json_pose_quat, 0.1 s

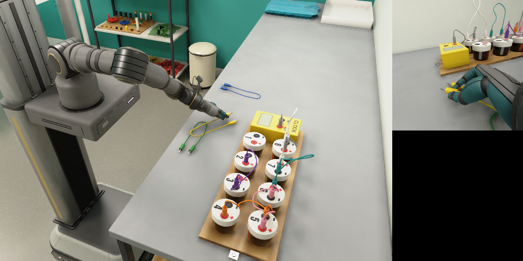R 499 253 29, 45 63 -64, 81 -58 0, 1, tips 14 30 104, 13 51 106, 6 38 53. Base. Camera 768 -670 730, -30 71 -63, 92 38 -1
{"arm": {"position": [0.499, 0.253, 0.029], "rotation": [0.194, -0.805, -0.412, -0.380], "gripper": 0.001, "thumb": [0.014, 0.030, 0.104], "index": [0.013, 0.051, 0.106], "middle": [0.006, 0.038, 0.053]}, "base": [0.000, 0.000, 0.000]}

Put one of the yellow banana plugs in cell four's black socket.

{"arm": {"position": [0.499, 0.253, 0.030], "rotation": [0.193, -0.807, -0.411, -0.378], "gripper": 0.000, "thumb": [0.014, 0.038, 0.102], "index": [0.014, 0.043, 0.104], "middle": [0.006, 0.038, 0.054]}}
